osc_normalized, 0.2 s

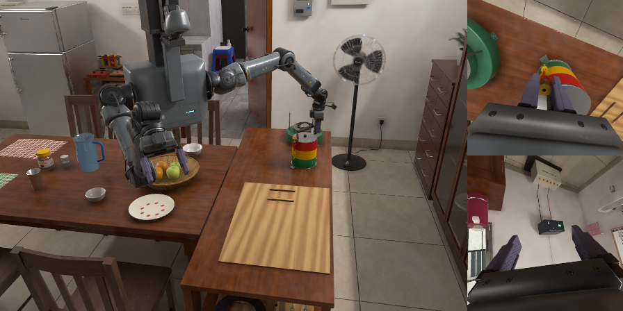R 674 -224 567, 78 0 -62, 0 100 0, 94. L -43 849 189, 0 0 -100, 87 -49 0, 24. Base. Camera 1670 -490 1144, -80 38 -46, 44 90 -3

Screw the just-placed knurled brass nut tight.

[0.000, 0.000, 0.000, 0.000, 0.000, 0.000, -1.00, 0.005, -0.001, 0.000, 0.001, -0.001, -0.104, 0.16, 0.000, 0.000, 0.000]
